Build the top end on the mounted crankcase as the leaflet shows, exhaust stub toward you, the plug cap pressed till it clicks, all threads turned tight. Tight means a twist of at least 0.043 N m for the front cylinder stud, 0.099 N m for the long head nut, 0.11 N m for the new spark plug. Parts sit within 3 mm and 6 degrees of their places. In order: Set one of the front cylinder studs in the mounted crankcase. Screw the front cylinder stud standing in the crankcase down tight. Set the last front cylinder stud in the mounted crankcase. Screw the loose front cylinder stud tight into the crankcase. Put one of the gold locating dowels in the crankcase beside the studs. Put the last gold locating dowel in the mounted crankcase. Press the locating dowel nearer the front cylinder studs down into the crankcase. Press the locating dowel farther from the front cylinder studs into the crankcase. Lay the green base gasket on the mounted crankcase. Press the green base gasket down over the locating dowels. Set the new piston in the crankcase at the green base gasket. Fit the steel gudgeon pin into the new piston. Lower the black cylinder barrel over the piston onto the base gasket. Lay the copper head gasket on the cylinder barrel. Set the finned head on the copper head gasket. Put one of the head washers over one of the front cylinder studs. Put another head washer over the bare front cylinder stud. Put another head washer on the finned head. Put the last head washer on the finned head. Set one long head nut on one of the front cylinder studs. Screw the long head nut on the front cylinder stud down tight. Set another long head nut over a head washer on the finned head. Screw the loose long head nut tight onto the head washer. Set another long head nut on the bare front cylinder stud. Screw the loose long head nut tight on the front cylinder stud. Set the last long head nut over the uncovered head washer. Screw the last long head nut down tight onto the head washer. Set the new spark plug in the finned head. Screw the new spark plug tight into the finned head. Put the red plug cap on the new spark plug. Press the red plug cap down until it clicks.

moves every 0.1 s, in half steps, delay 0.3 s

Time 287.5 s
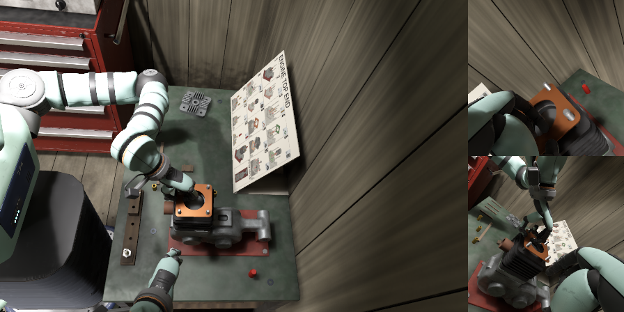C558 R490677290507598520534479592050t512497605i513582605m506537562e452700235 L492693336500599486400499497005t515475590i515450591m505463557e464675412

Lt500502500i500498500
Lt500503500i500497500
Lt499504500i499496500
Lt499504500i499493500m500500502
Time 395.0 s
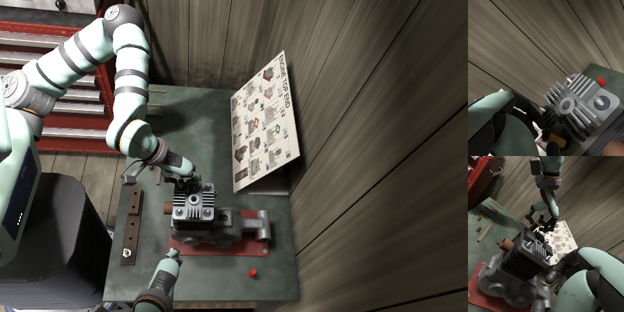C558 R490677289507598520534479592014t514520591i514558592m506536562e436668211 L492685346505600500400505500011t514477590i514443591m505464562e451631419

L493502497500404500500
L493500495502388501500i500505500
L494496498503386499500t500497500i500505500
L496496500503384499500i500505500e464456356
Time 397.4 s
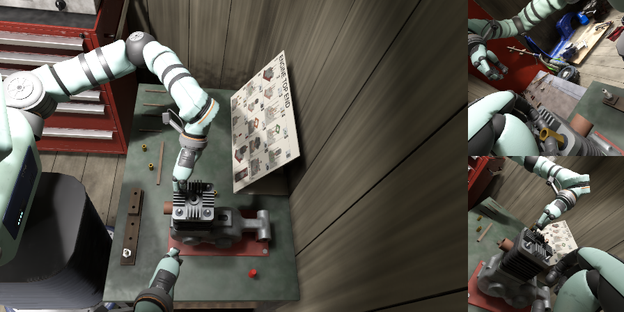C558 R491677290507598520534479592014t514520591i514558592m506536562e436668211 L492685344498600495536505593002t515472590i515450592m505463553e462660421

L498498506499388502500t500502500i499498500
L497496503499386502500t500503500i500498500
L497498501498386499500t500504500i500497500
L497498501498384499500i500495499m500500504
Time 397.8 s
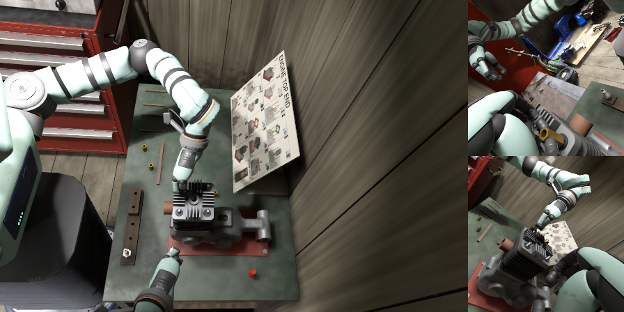C558 R490676290507598520534479592014t514520591i514558592m506536562e436668211 L492686345501600496499504600004t515473590i515449592m506464554e456658431

L497496503497384501500m500500505
L497496501500386500500i500498499m500500505
L496496500501386498500t500499500i500501500m500499505
L496496500501386498500t500495500i500505500m500499504
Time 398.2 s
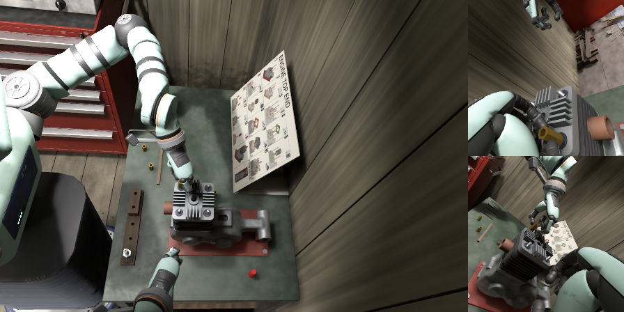C558 R490677290507598520534479592014t514520591i514558592m506536562e436668211 L492686345503600497423504564010t515477590i515444592m506464556e451642431

L497496501503386499500
L497496501503384499500i501505500
L495496502503384499500t499500500i501505500
L495496502503384499500t500504500i501505500
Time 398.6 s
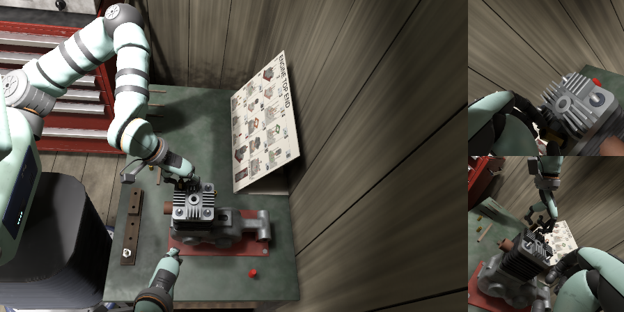C558 R490677290507598520534479592014t514520591i514558592m506536562e436668211 L492686345504600500401504484008t515475590i515446592m506463562e451624410

L495498502502388501500t500502500i500501500e460470354
L497494501500454500500t501497498i500503498m500500499e465476420
L500492500501546498500t501493497i501505496m500500497
L498496506500598500500t501491496i502508495
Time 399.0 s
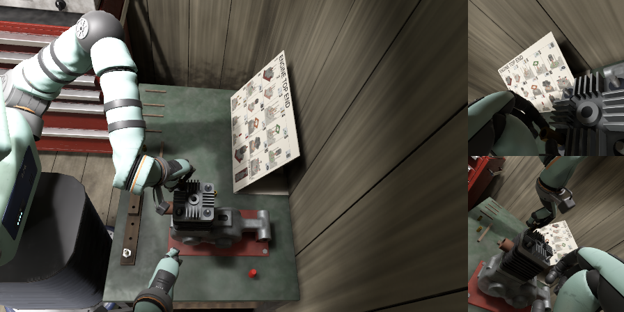C558 R490677289507598520534479592014t514520591i514558592m506536562e436668211 L491686345502600504448505414006t514475590i516450592m506463562e444614380

L498496506498612499500m500500497
L498496504498614499500t500492497i501509496m500500497
L500496500500614500500t501492497
L500496500500614500500t501492497m500500497
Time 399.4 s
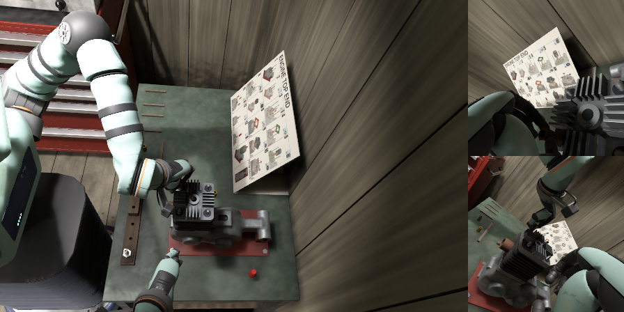C558 R490677290507598520534479592014t514520591i514558592m506536562e436668211 L491686345503600503422505438004t515473589i516450591m506463560e444613396

L497496501498614499500
L497496501498614499500
L497498501500614500500m500500498
L497498501500612500500
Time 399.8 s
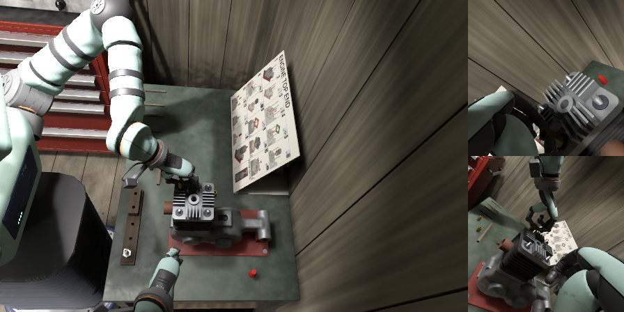C558 R491677290507598520534479592014t514520591i514558592m506536562e436668211 L492686345504600500402504519003t514472590i515451591m506463556e448629424

L498496499497612501500
L498496499497614501500m500499498
L498498499497614501500
L496498498497612501500
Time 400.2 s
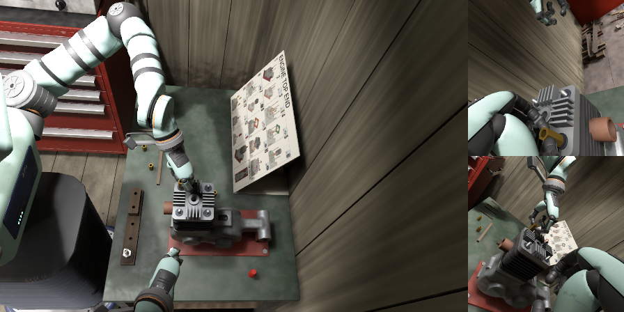C558 R490677289507598520534479592014t514520591i514558592m506536562e436668210 L492686345503600497450504587003t514472590i515450592m506463554e451646434

L496496500499608502500e549548421
L496496500500582500500e541550424
L496498500498538499500
L497498503500508500500
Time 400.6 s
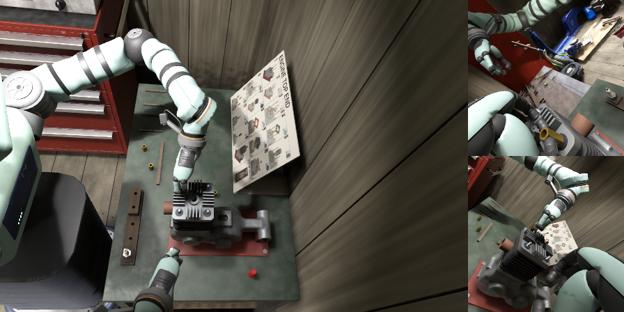C558 R490677290507598520534479592014t514520591i514558592m506536562e436668211 L492686344498600495532505594003t514472590i515450592m506462553e461658422

hold
hold
L497496503500450500500t501496498i501505498
L498496504500402500500t500499500i500500501
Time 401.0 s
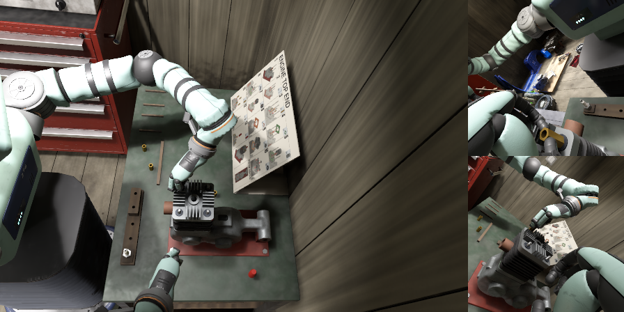C558 R490677289507598520534479592014t514520591i514558592m506536562e436668211 L492686344497600495557505582003t514472590i515451592m506462553e463662417

L498496506500388500500t500501500i500499500
L498498506500386500500t500502500i500498500
L498498504498386499500t500503500i500498499
L498496504498386499500t500503500i500498499
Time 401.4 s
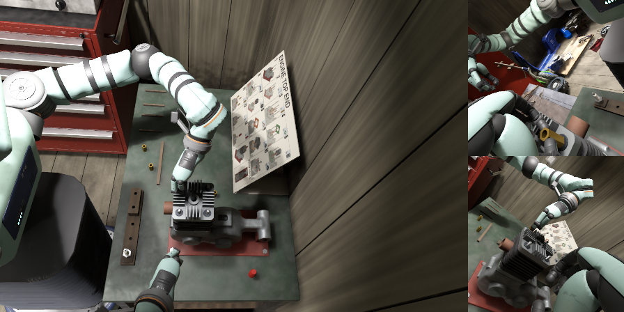C558 R490677290507598520534479592014t514520591i514558592m506536562e436668211 L492686344499600496514504599004t514472590i515450593m506462553e458660429

L497496503498386499500t500504500i499495499m500501504
L497496501499386497500i499495499m500502506
L496496500501386498500i499497500m500502506
L496494500501384498500t501498500i501503500m500500507
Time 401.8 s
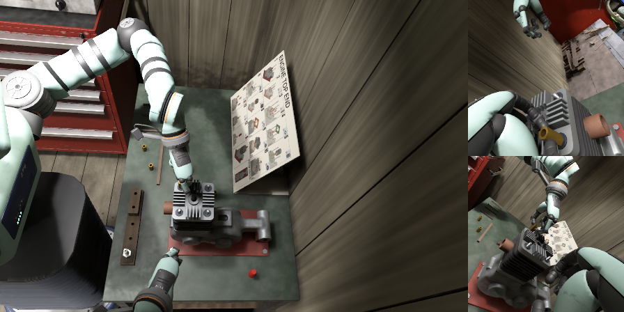C558 R490677290507598520534479592014t514520591i514558592m506536562e436668211 L492686345502600497434504575008t514475590i515447592m506462553e451645433

L496494500501384498500t501496500
L497496501501386498500i501505500
L497496503503386499500t500497500i500505500
L497494503503384499500i500505500
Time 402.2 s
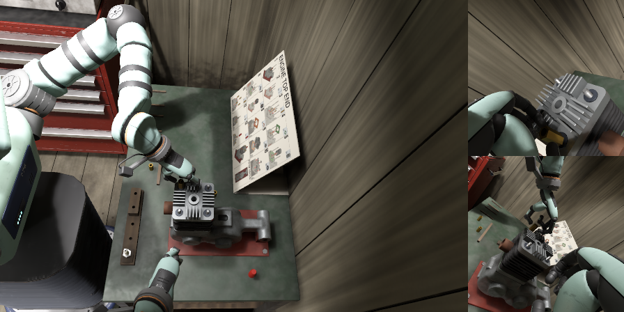C558 R490677290507598520534479592014t514520591i514558592m506536562e436668211 L492686345504600500400504498010t514477590i515445592m506464561e451627415

L495496502503384499500t500500501i500505500
L496496500503402499500t500502500i500501500e456472365
L497494501501482498500t501498499i501503498m500500499
L499494502499566497500t501493497i501506496m500500497
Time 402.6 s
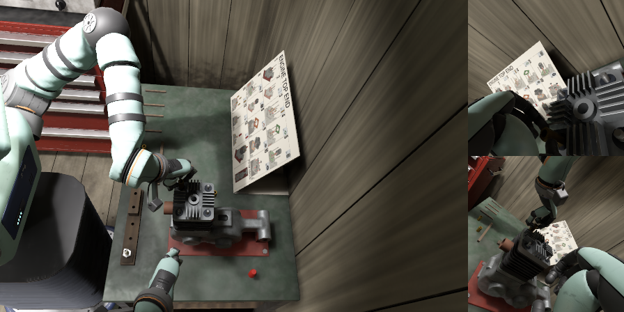C558 R490677289507598520534479592014t514520591i514558592m506536562e436668211 L491686345502600503437504423005t514474590i515450592m506463563e446615386

L499496506500604500500t501491496i502509494
L498496504500614500500m500500497
L499496502498614499500t501492497i502509496m500500497
L500496500498614499500
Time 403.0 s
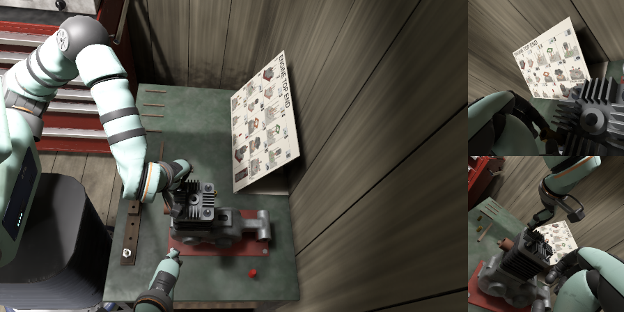C558 R490677289507598520534479592014t514520591i514558592m506536562e436668211 L491686345503600504432505426004t515473590i515451592m506463561e444613391

L498496499498614499500m500500497e512578623
L498498499500612500500t500492496
L497498501500614500500i501510495m500500497
L497498501497614501500
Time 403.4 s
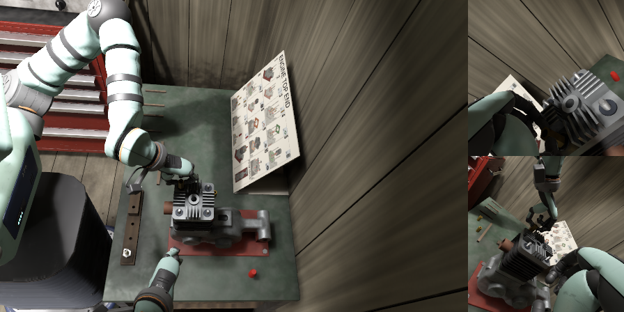C558 R491677290507598520534479592014t514520591i514558592m506536562e436668211 L492686345505600500400505504003t515472590i516451592m506463558e448626420

L497498501497614501500
L497498501498612499500i500510494m500499498
L498498499497614501500
L497498501499614502500
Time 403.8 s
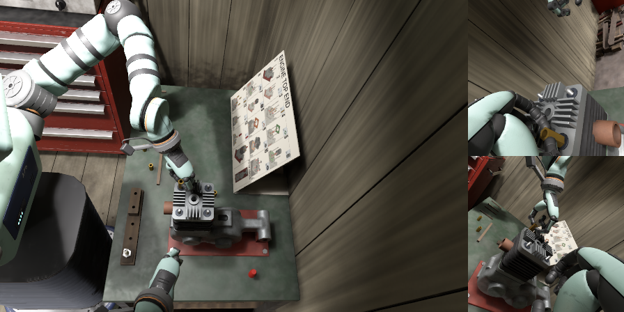C558 R491677289507598520534479592014t514520591i514558592m506536562e436668210 L492686345503600497438504578002t514472590i517451593m506463555e449643434

L496498500499608502500
L496496500499600502500t501494497i502510494e551550417
L496498500499536502500t501497499i501505498e525550463
L497498503499448502500t500501500i500499500
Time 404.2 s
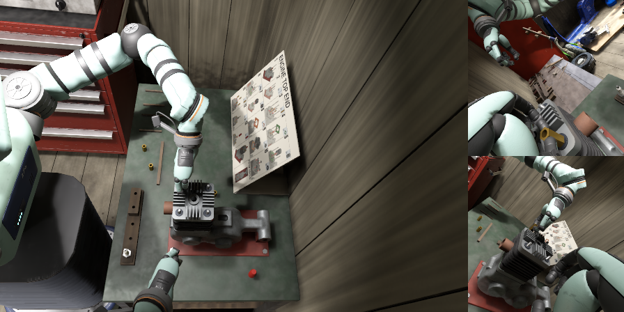C558 R490677289507598520534479592014t514520591i514558592m506536562e436668211 L492686344500600496518504598003t515472590i515450593m506462553e459656426

L498498506499400502500
L498498506500388500500t500502500i500498500
L498496504500386500500t500503500i500498500
L499498502497386501500t500504500i500497499
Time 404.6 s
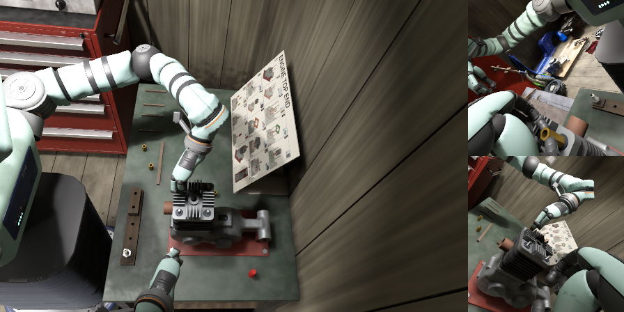C558 R490677289507598520534479592014t514520591i514558592m506536562e436668211 L492686344499600496520504598004t515472590i515450593m506462553e458660428

L497498501497386501500t499504500i499495498m500501504
L495496502498386499500m500500505
L496496500498386499500t500501501i500498500m500500505
L496496500500386500500i500501500m499501507
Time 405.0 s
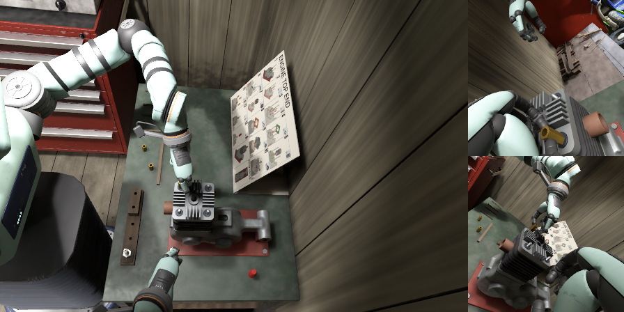C558 R490677290507598520534479592014t514520591i514558592m506536562e436668211 L492686345502600497439504579009t515476590i515446593m506462553e451646434

L496496500503384499500t501496500i501505500
L496496500503384499500t500495500
L496496500503386499500i500505500m500500501
L495496502503386499500i500505500
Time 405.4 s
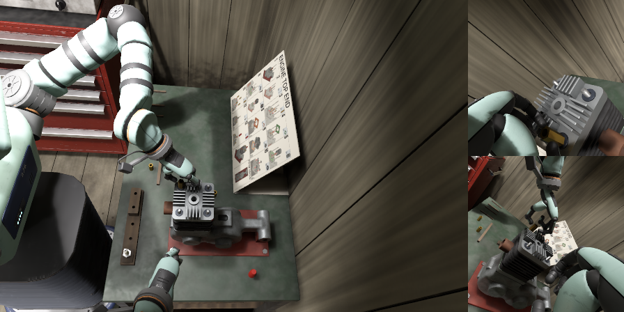C558 R490677290507598520534479592014t514520591i514558592m506536562e436668211 L492686345504600499400504505011t514477591i514444592m505463560e451629417

L497496503503384499500t500504500i500505500
L495498502502388501500t500504500i501505500e462472357
L497496501500454500500t501499499i500502499e465478420
L500494500501546498500t501493497i501503497m500500498
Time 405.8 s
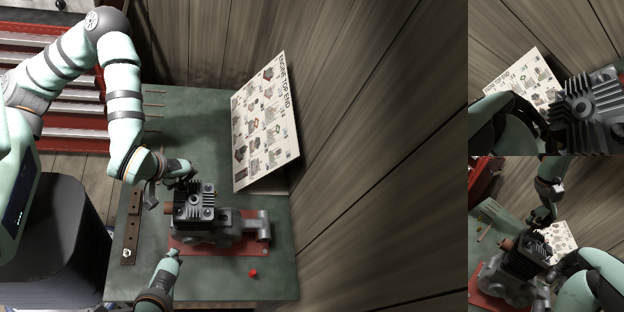C558 R490677289507598520534479592014t514520591i514558592m506536562e436668211 L491686345503600503431505428004t514473591i515449592m505464562e446615388

L498496506500598500500t501490496i501508494m500500497
L498496506498612499500i502508495
L498496504498614499500t501491497i502509496m500500497
L500496500500614500500m500500497
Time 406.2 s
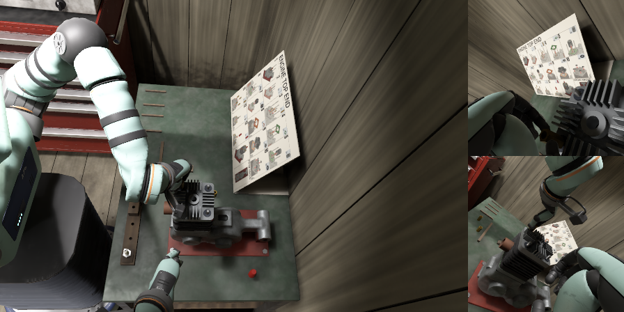C558 R491677289507598520534479592014t514520591i514558592m506536562e436668211 L492686345503600505437505422004t515474590i515450592m505464561e443612389

L498496499500614500500
L497496501500614500500t501492496m500500497
L497498501500614500500
L497498501498614499500
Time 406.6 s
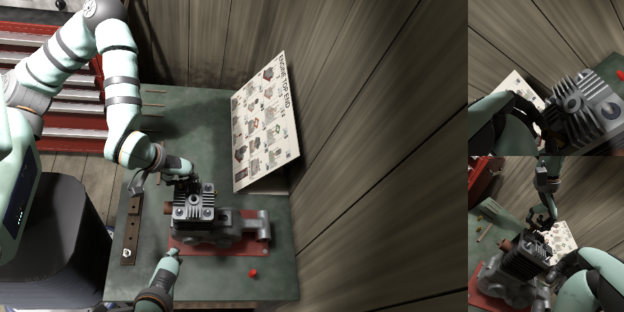C558 R490677290507598520534479592014t514520591i514558592m506536562e436668211 L492686345505600500400505497003t514473590i516451591m505464558e447624418

L497498501497614501500i501509495m500500498
L497498501499614502500
L497498501499614502500
L497498501497614501500m500499499
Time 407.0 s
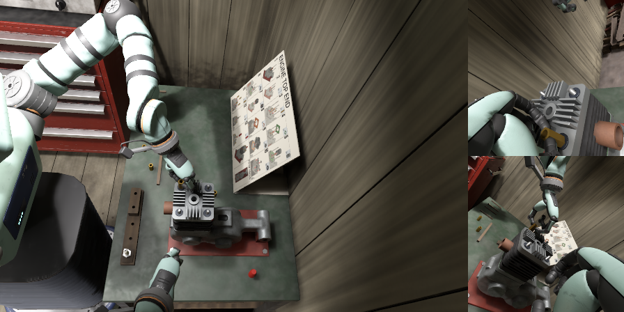C558 R491677289507598520534479592014t514520591i514558592m506536562e436668210 L492686345504600497433504574002t514472590i516451592m505464555e449641433

L496498500497610501500
L496496500497604501500e551546422
L495496502499582502500e544552423
L497498503499542502500
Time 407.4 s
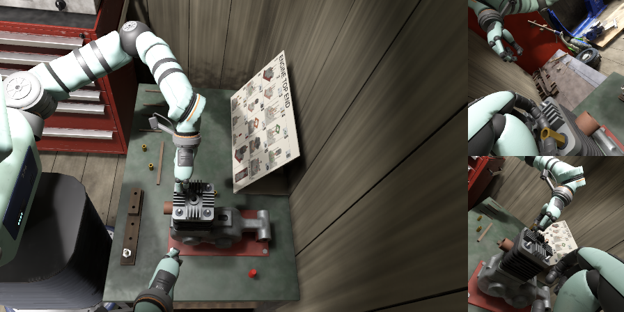C558 R490677289507598520534479592014t514520591i514558592m506536562e436668210 L492686344500600496512504599002t514472590i517450592m505463554e458656427

L497498503t502495497m500499499
Lt502494497
Lt503493497
L497498503500476500500t501496498i499506497
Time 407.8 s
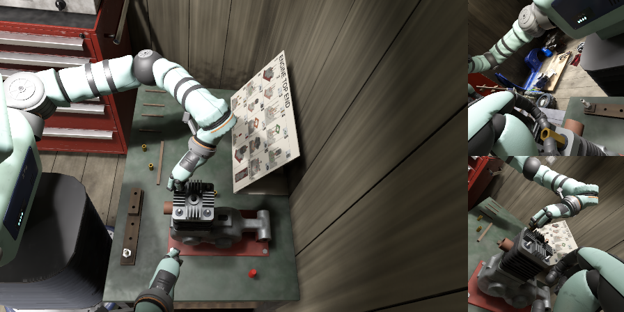C558 R490677289507598520534479592014t514520591i514558592m506536562e436668211 L492686344497600495557506582002t514472590i517451592m505463553e463662417

L497500503500432500500t500499500i500501500m500501501
L498500506500398500500t499501500i500499500
L498500506500386500500t500501500i501498500
L498498504500384500500t500503500i501498500
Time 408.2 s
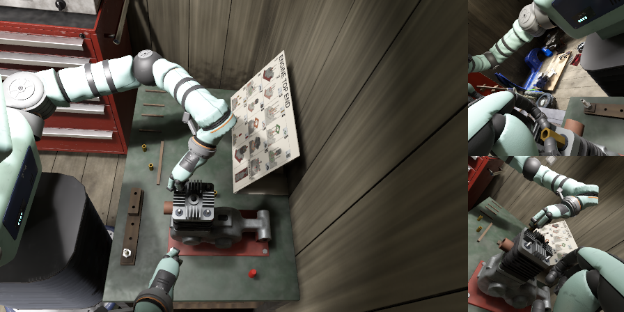C558 R491677289507598520534479592014t514520591i514558592m506536562e436668211 L492686344498600496545505589003t515472590i516451592m505462552e461662423

L497496501498384499500t500503500i500498500
L497496501498386499500t500505500i499494499m500500503
L495496502498386499500t500503501i498494499m500500505
L495496502498386499500i498497499m500500505
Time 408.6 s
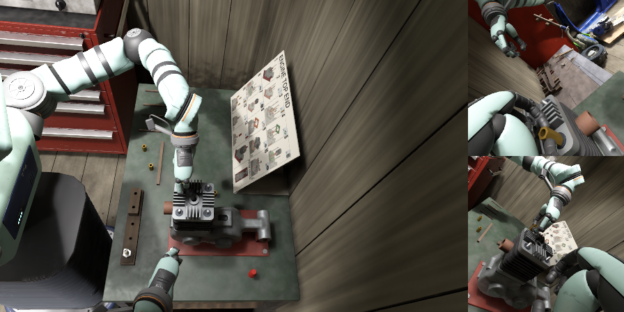C558 R490676290507598520534479592014t514520591i514558592m506536562e436668211 L492686345501600497463503593006t514474590i517448593m505463553e453652434

L496496500499386497500m500500505
L496496500501386498500t501496500i499505500m500500505
L496496500501386498500t501495500
L496496500503384499500i500505500
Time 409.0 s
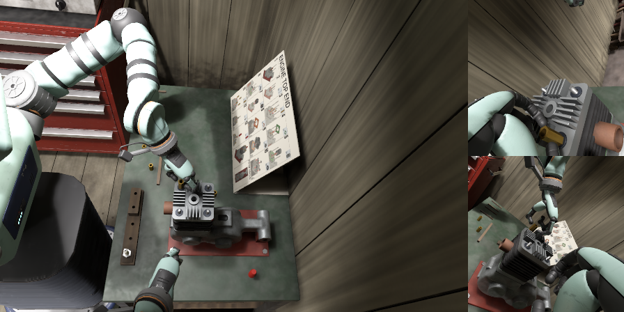C558 R490677290507598520534479592014t514520591i514558592m506536562e436668211 L492686345503600498405504532012t514478590i515443592m505463558e451635424

L495496502503384499500i500505500
L495496502503386499500t500502500i501505500
L495498502502386501500t500503500i500501500e465468359
L497498501500428500500t500499498i500502498m500500499e461474394
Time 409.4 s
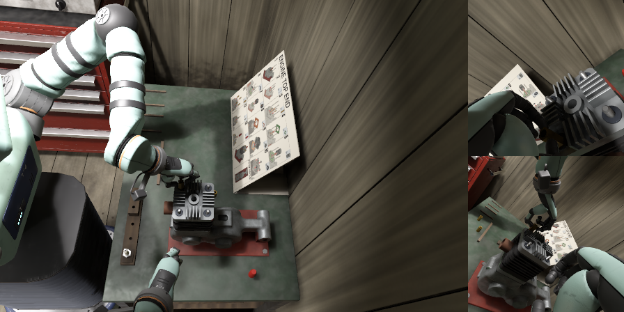C558 R490677289507598520534479592014t514520591i514558592m506536562e436668211 L492686345504600502414504449006t515474591i515448592m505463562e448618397

L499494502499520497500t500494497i501505496m500500497
L498496506500588500500t501491496i502508495
L498496506500610500500t501493497m500500497
L498496504498574499500t501492497i502508496m500500497
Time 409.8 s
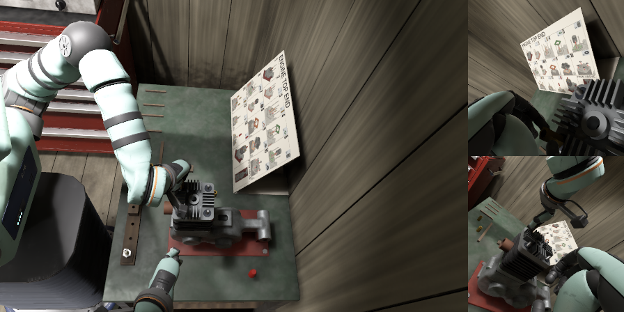C558 R491677289507598520534479592014t514520591i514558592m506536562e436668211 L491686345502600505458505410006t515475590i515450591m505463562e442612381

L497496501498528499500i501508497
Lm500500497
Lt500493497i500507497
Lt500495498i500506497m500500498
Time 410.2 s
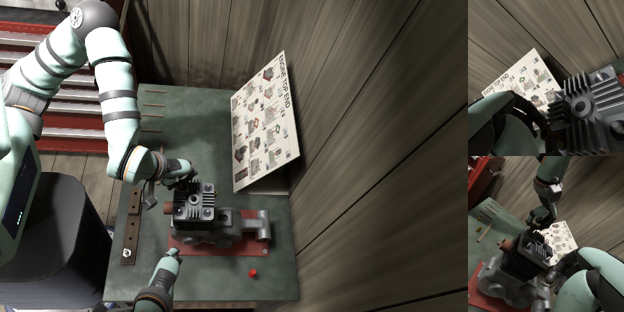C558 R490676290507598520534479592014t514520591i514558592m506536562e436668211 L492686346504600502413505450003t516473590i517451591m505463558e444614397

Lt501493497i501507496m500500498
L497498503500502500500t501492496i501508495m500500498
L497498503500506500500m500500498
L497498503500508500500m500499498
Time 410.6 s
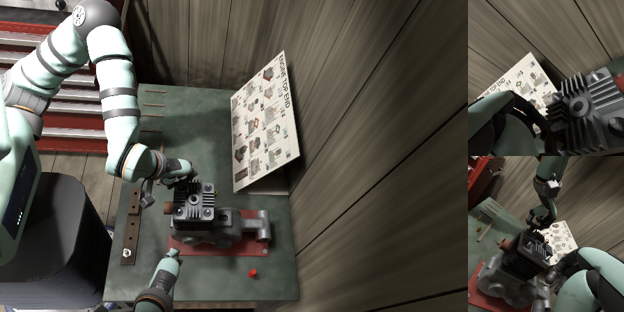C558 R490677289507598520534479592014t514520591i514558592m506536562e436668211 L492686345504600502413505451003t514473590i515451591m505463555e444614398

L497498503500508500500i502508496
L497498501500506500500
L497498501500508500500
L497498501500536500500
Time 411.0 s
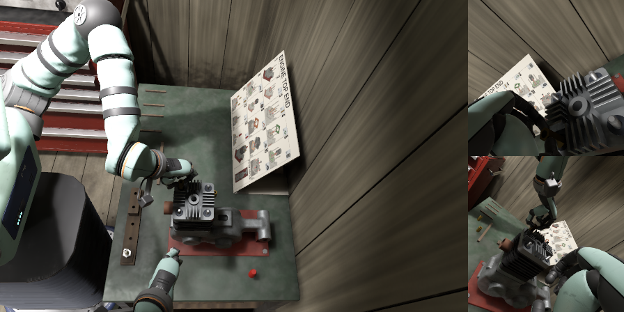C558 R490677289507598520534479592014t514520591i514558592m506536562e436668211 L492686345504600502411505455003t515473590i515451591m505462553e445614399

L498498499500578500500
L499498502498606499500
L499498502498614499500
L499498502500614500500
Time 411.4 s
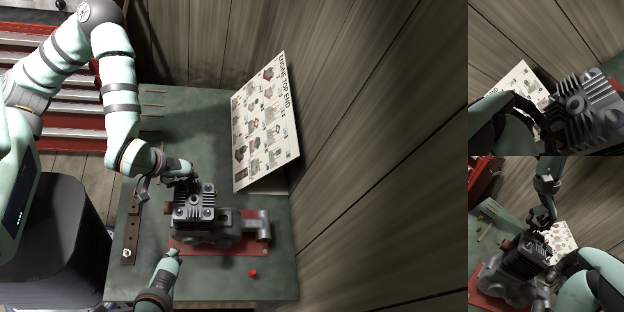C558 R490677289507598520534479592014t514520591i514558592m506536562e436668211 L492686345504600502403505475003t514472589i516451592m505462553e447619410

L497498501500614500500
L498498499498614499500
L498498499498614499500
L498498499497614501500
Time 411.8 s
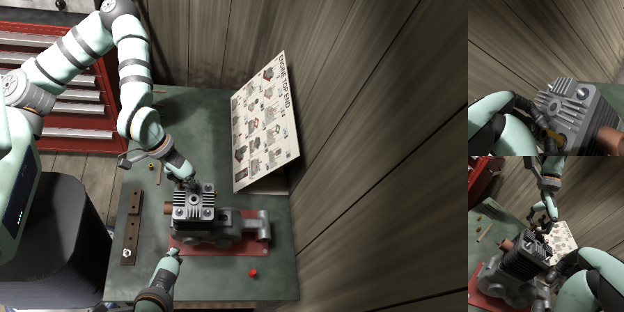C558 R490677290507598520534479592014t514520591i514558592m506536562e436668211 L492686345503600498417504556003t514472589i516451592m505462553e448637431

L498498499497614501500
L498498499497612501500
L496496498499608502500e553550418
L496498500500564500500t501496498i500505497e536550442
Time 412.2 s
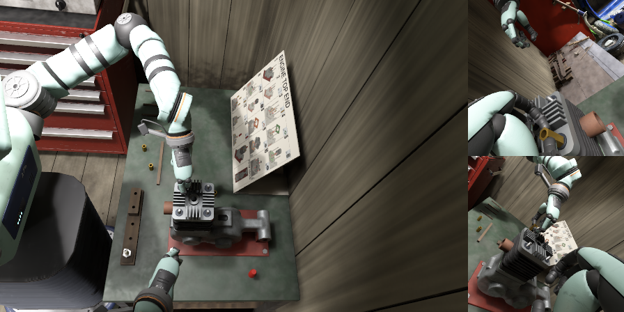C558 R490677290507598520534479592014t514520591i514558592m506536562e436668211 L492686344500600496489504599003t514472589i516451592m505462553e455653430

L497498501500476500500t500499500i500501500
L498498504500412500500t500501500i500499500
L498496506500390500500t499502500i500498500
L496498505500386500500t500502500i500497500
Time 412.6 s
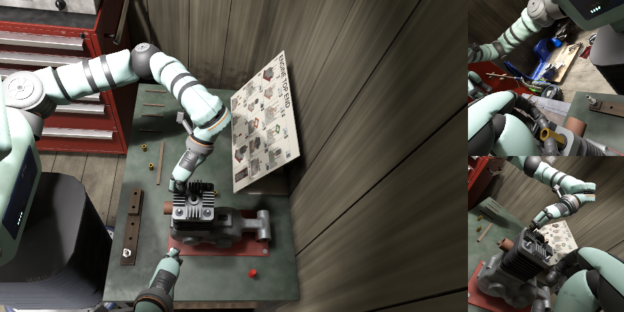C558 R491677289507598520534479592014t514520591i514558592m506536562e436668211 L492686344498600496542505590003t515473590i516451591m505462553e461661423

L497498503498386499500t500503500i500497500
L497496501498386499500t500503500i499495499m500501503
L497496501498386499500m500500505
L497496501500386500500t500502501m500500505
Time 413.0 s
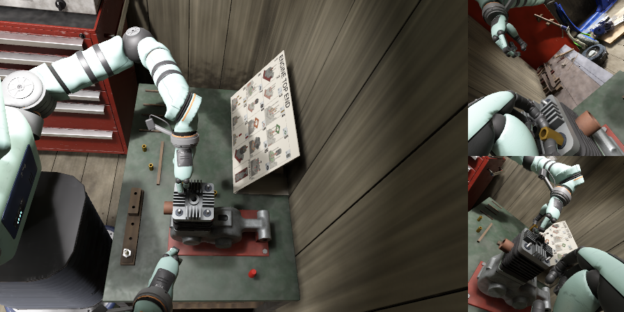C558 R490676290507598520534479592014t514520591i514558592m506536562e436668211 L492686345502600496463504593007t514474590i516447592m505462553e452651434

L496496500500386500500i499499500m500500505
L496496500501386498500t500496501i499504501m500501506
L497496501503386499500
L497496503503384499500i500505500
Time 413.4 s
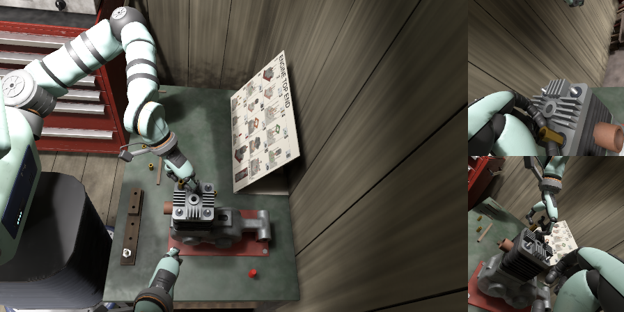C558 R490677290507598520534479592014t514520591i514558592m506536562e436668211 L492686345503600498405504532011t514477590i515443591m505462557e451634424

L495496502503384499500i501506500
L495494502503386499500t501503500i501506500
L495496502504386502500t501503500i501505500e466470357
L496496500502428501500t501499498i500502498e462476392
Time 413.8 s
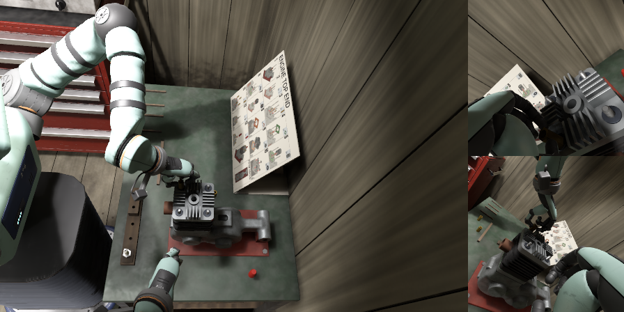C558 R490677289507598520534479592014t514520591i514558592m506536562e436668211 L492687345504600502414504449006t514474591i515447592m505464562e448618397

L498494499501520498500t501494497i501504496m500500498
L498494504500588500500t501490496i502507495m500500497
L498496506500610500500i502508495
L498496504500614500500t500492497i501509496m500500497
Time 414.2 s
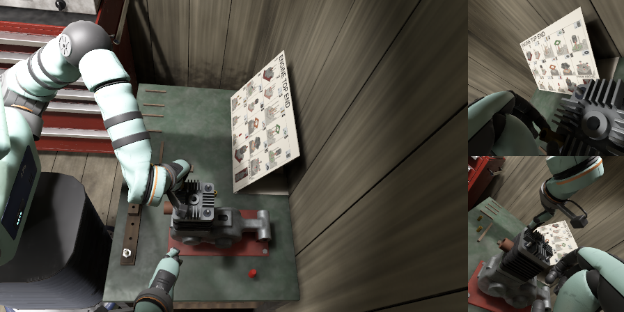C558 R491677289507598520534479592014t514520591i514558592m506536562e436668211 L491686345502600505458505410005t515475590i515451592m505463562e442612381

L498496499500616500500t500491497m500500497
L498496499498614499500
L497498501497614501500m500500497
L499498502500614500500
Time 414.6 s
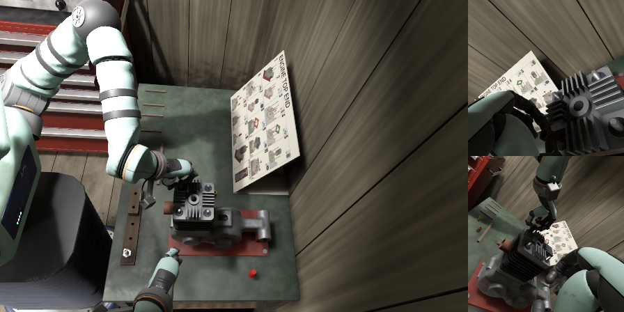C558 R490677290507598520534479592014t514520591i514558592m506536562e436668211 L492686345504600502405505470003t515473590i516451591m505463559e447618408

L499498502500614500500
L499498502500614500500m500500498
L499498502498614499500
L499498502497614501500
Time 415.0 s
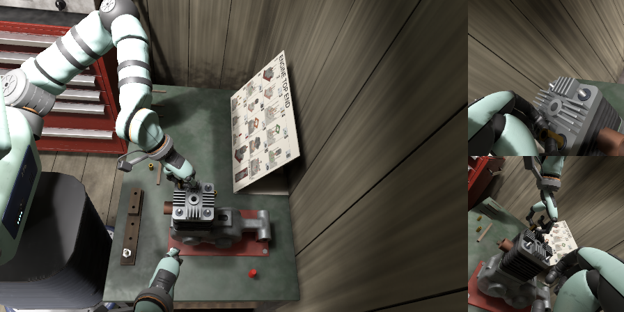C558 R490677290507598520534479592014t514520591i514558592m506536562e436668211 L492686345504600498415504553003t514472590i515451592m505463556e448636430

L499498502497614501500t501492496m500499498
L498498499497614501500
L496496498497614501500e554554421
L496496500497594501500e548554418
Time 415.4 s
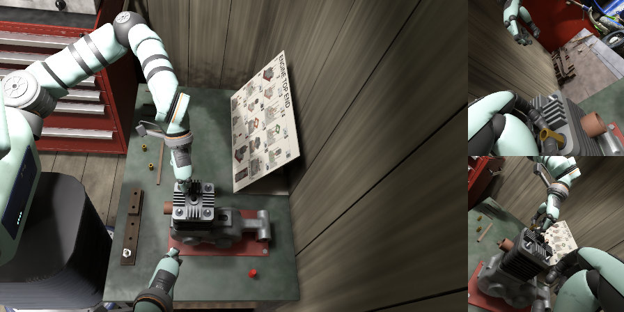C558 R490677289507598520534479592014t514520591i514558592m506536562e436668211 L492686344501600497484504599002t515472590i515451592m505463554e455652431

L497498501499550502500
L497498501499516502500
hold
Lt500495497i502508496
